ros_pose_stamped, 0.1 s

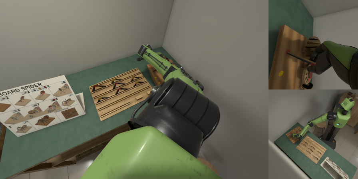R 297 -665 118, -68 -11 -73, 21 -97 -6, 20, tips 15 30 124, 23 64 126, 6 64 125, -10 40 66. Base. Head -52 58. Camera 92 -55 723, 33 -42 -85, -79 -62 0
pose: {position: {x: 0.2969, y: -0.6653, z: 0.1184}, orientation: {x: 0.923, y: 0.111, z: -0.367, w: 0.013}}
gripper: {position: 0.0197}
thumb: {thumb_x: 0.0146, thumb_y: 0.0295, thumb_z: 0.1244}
index: {index_x: 0.0235, index_y: 0.0644, index_z: 0.1258}
middle: {middle_x: 0.0063, middle_y: 0.0641, middle_z: 0.1252}
ring: {ring_x: -0.0099, ring_y: 0.0405, ring_z: 0.0662}
base: {forward: 0.0000, left: 0.0000, turn_left: 0.000}
head: {pan: -0.908, tilt: 1.011}

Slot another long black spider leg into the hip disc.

pose: {position: {x: 0.2969, y: -0.6656, z: 0.1242}, orientation: {x: 0.923, y: 0.111, z: -0.367, w: 0.013}}
gripper: {position: 0.0201}
thumb: {thumb_x: 0.0146, thumb_y: 0.0297, thumb_z: 0.1243}
index: {index_x: 0.0234, index_y: 0.0643, index_z: 0.1258}
middle: {middle_x: 0.0063, middle_y: 0.0650, middle_z: 0.1251}
ring: {ring_x: -0.0099, ring_y: 0.0405, ring_z: 0.0663}
head: {pan: -0.906, tilt: 1.012}
